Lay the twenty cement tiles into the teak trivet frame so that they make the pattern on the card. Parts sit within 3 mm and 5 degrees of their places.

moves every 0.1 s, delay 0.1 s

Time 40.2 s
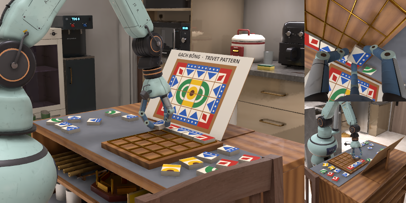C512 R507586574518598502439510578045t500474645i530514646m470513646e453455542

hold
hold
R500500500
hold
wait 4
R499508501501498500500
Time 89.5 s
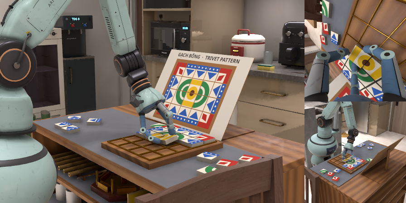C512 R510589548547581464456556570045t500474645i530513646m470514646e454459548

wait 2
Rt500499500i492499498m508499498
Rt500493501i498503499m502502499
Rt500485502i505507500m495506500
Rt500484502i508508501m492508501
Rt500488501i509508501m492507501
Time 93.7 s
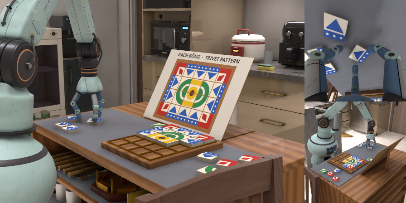C512 R442595625500600500600500494064t500461647i535520647m465520647e431464571

Rt500502499i498499499m502499499
Rt500503499i494497498m505497498
R500499500t500504498i491496497m508496497
R500494500
R501487499t500504499i491496498m509496498
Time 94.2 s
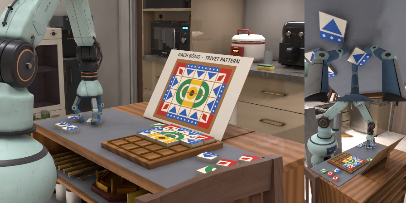C512 R442597625500600500600500494049t500470645i530516646m470515646e431466573

R505480495501502500500m509497498
R510476489501505500500
R520480477502508500500
R529487466502510499500
R535493459502511499500
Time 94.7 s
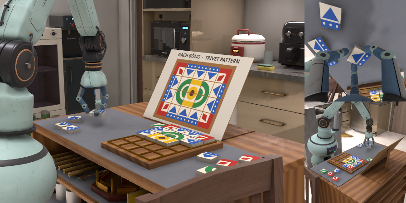C512 R450587616501600503598500483045t500473645i530514646m470514646e433457561

R538497456502512499500
R539500455502513499500
R539500455502512499500
R538500455502512500500
R538500455503512500500
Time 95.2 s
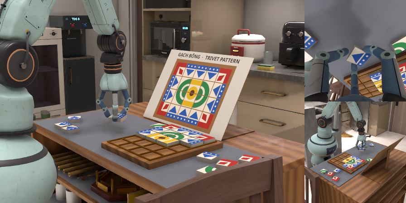C512 R472586592502600507592501461045t500473645i530514646m470514646e441452548

R539500456503512499500
R539500456502512499500
R539500456502512500500
R539500455502513500500
R539501455502513500500
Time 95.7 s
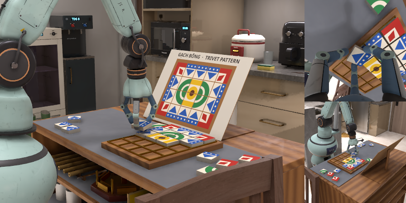C512 R493586568504599513580504441045t500473645i530514646m470514646e449451536

R538501456503512500500
R536500458503511500500
R533500462502510500500
R528501468501509500500
R523500474501507500500
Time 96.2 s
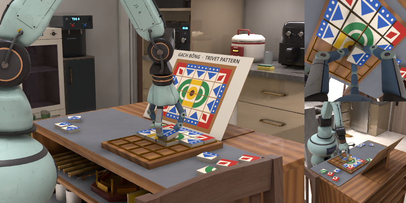C512 R511586548505598517568508427045t500473645i530514646m470514646e457453529

R516500482501505500500
R510500488501503500500
R506500494
hold
hold
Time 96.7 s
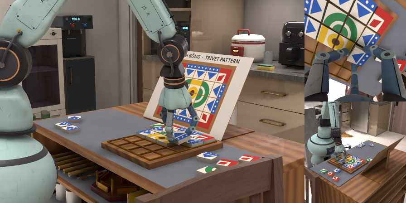C512 R517586541506598518563510423045t500473645i530514646m470514646e461455524

hold
hold
R500499500500501500500
hold
R500501499
R500508498501499501500
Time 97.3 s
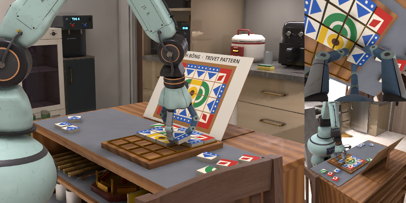C512 R517586541506598518563510423045t500473645i530514646m470514646e461455524

R501514497502499502500
R501512496
R500505496
R499501497500499500500
hold
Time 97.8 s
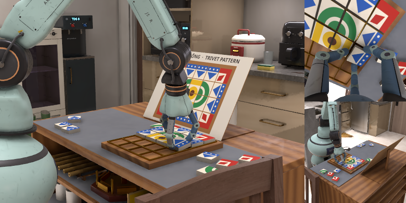C512 R517591540504598520563513424045t500473645i530514646m470513646e465458524

Rm508499498
hold
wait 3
Rt500499500i492499498m507500498
Rt500494501i497502499m502503500
Rt500487502i504506500m495507501
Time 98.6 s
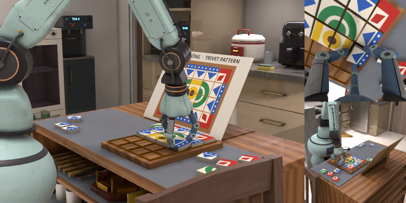C512 R517591539504598520564513424045t500473645i531513646m471513646e465458523

Rt500484502i507508501m491509501
Ri507508501m490508501
Rt500494500i507507500m494504500
Ri505506500
Ri504504500
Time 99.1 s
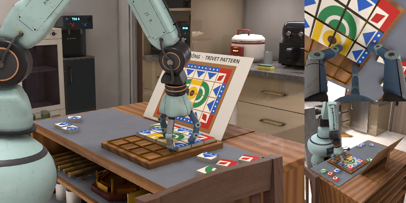C512 R517591539504598520564512424072t500456647i538522647m462522647e465458523

R500498500i501501500
R500492500i500499500
R504488498500499502500i498498500
R513487494501496505500
R525489488503493509500
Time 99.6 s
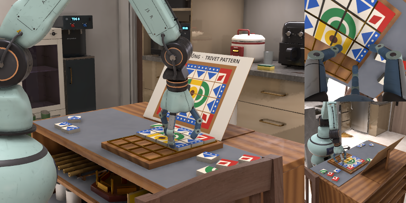C512 R518587539502598520565514425073t500456647i539523647m462522647e464457523

R536495482505490514500i499499500
R539501479505488516500
R533509481505489515500
R523513487505491512500
R512514494504494508500
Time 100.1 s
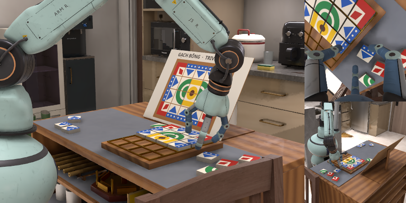C512 R535587530474593525571536439072t500456647i538522647m462522647e481473517

R505512498502497504500
R502507500501499501500
hold
hold
R500500500500500500500
hold
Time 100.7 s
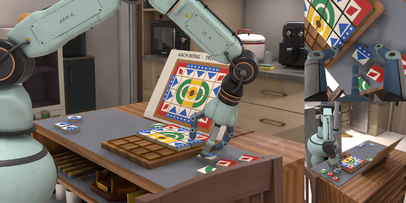C512 R537591529467591526571542444072t500456647i538522647m462522647e488482515

hold
R500509500t500509500i492495500m508495500
R500517499t500512500i490494500m510494500
R500514499t500512500i490494500m510494500
Rt500502500i498499500m502499500
R500500500t500502499i495498498m505498498
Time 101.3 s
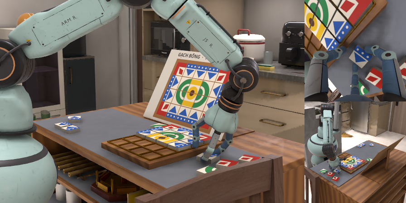C512 R537595528467591526571542444052t500468647i531517647m469517647e490485515

R500499500t500503498i492496497m508496497
R500494500t500505498
R499487501500498500500t500505499i491496498m509496498
R494480504499493499500i491497498
R486476509498486497500
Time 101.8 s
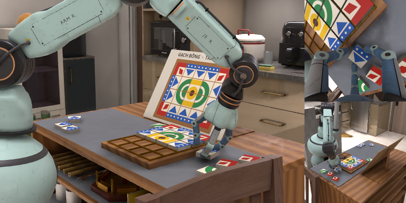C512 R537592529467591525573542445047t500472645i530515646m470515646e489483515

R473479518496478496500
R461486526495471496500
R454493531495467498500
R450497532495465500500
R449500533495464502500
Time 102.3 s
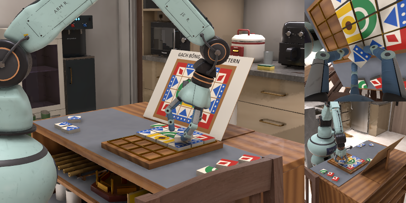C512 R518584540466594502593534484046t500473645i530514646m470514646e476469526

R449500533495464505500
R452500531495467507500
R456500528495470507500
R463501524496475508500
R470501520497480508500
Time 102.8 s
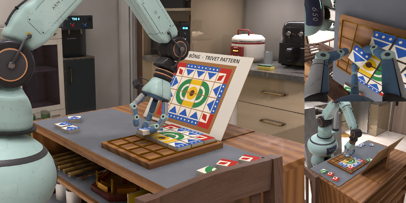C512 R492584555466590471582543537046t500473645i530514646m470514646e464464543

R479502513498486506500
R486502508499491504500
R493502504
R498501502500499501500
hold
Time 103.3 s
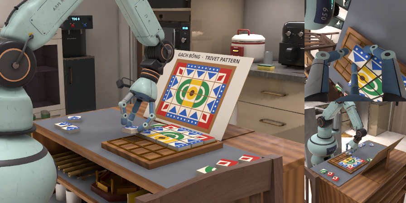C512 R483585560466586462570550550046t500473645i530514646m470514646e460465550

hold
hold
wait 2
R500508501499500500500
R501515501498500500500
R501513503
